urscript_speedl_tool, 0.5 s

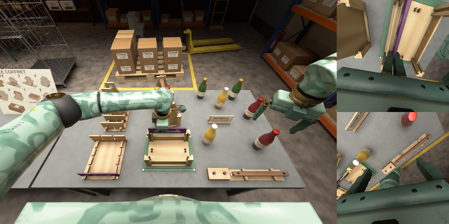R 377 384 253, 0 100 -1, 88 0 -48, 110. L -23 538 319, 0 100 -1, 0 -1 -100, 5. Base. Head 0 52. Camera 693, 0 78 62, 100 0 0

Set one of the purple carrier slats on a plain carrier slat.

speedl(in_tool([0.000, 0.000, 0.000, 0.00, 0.00, 0.00]), a=5) # right
rq_move(0) # right
speedl(in_tool([0.011, -0.019, 0.010, 0.00, 0.00, 0.00]), a=5) # left
rq_move(255) # left
set_base([0.000, 0.000, 0.000])
set_head([0.00, 0.00])
